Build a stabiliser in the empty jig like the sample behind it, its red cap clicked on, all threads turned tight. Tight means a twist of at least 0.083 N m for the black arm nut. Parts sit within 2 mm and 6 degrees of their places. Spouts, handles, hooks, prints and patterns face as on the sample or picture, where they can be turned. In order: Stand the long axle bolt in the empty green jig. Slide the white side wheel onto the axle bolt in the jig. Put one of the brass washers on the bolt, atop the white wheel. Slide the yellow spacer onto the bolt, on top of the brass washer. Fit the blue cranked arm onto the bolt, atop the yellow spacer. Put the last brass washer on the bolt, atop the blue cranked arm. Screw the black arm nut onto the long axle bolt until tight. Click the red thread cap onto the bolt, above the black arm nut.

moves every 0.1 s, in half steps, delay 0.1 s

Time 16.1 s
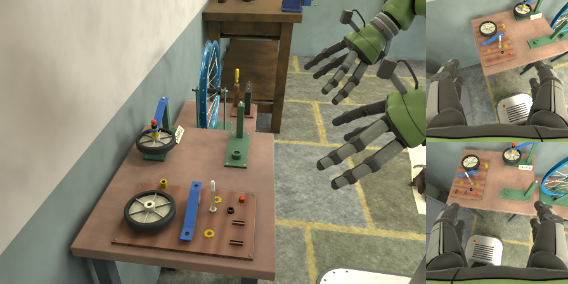C534 R564576425432573497498502600126t518426647i518574647m482574647r482426647e680552431 L552576357434570528543505590126t518574647i518426647m482426647r482574647e662551311

hold
B502505500
B508516500
B516530500
B521541500
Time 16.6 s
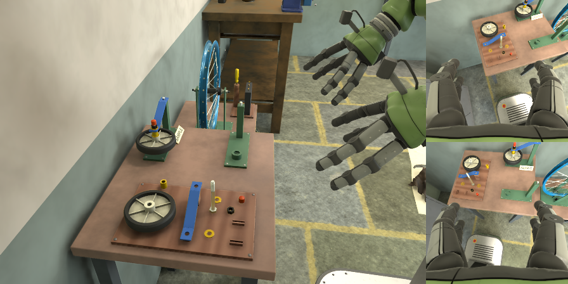C534 R561576422432573496498503600126t518426647i518574647m482574647r482426647e676552425 L550575353434570527543506590126t518574647i518426647m482426647r482574647e658551305

B523546500
B522543501
L500500498 B517533501
R507500509 B509518500
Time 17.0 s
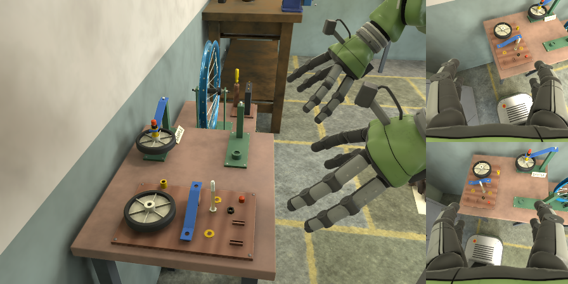C534 R547576402432574497498501600126t518426647i518574647m482574647r482426647e664551409 L535576333435570528543504590126t518574647i518426647m482426647r482574647e646551289

hold
hold
hold
hold
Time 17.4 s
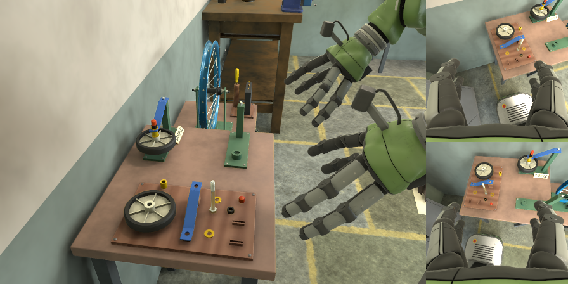C534 R549576404432573497498503600126t518426647i518574647m482574647r482426647e664551407 L537575336434570528543505590126t518574647i518426647m482426647r482574647e645551287

hold
hold
hold
hold
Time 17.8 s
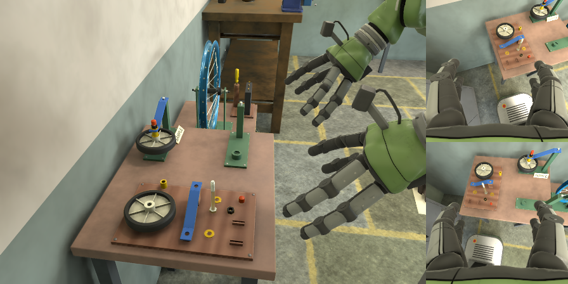C534 R547576402432573497498502600126t518426647i518574647m482574647r482426647e664551408 L536576334434570528543505590126t518574647i518426647m482426647r482574647e646551288

hold
hold
R496502501504494499500
R490502497508488499500
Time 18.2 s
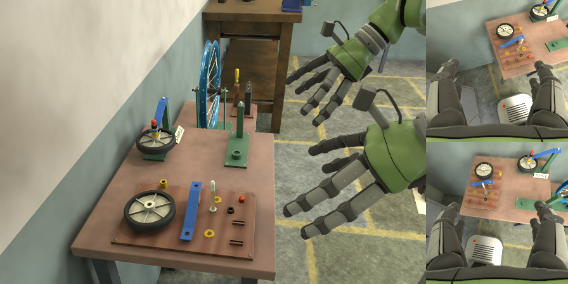C534 R548576403432573497496501600126t518426647i518574647m482574647r482426647e663552408 L536576335434570528543505590126t518574647i518426647m482426647r482574647e646551288

R483504494512480500500
R479504493516474500500
R479506493518468498500
R477506493520466497500
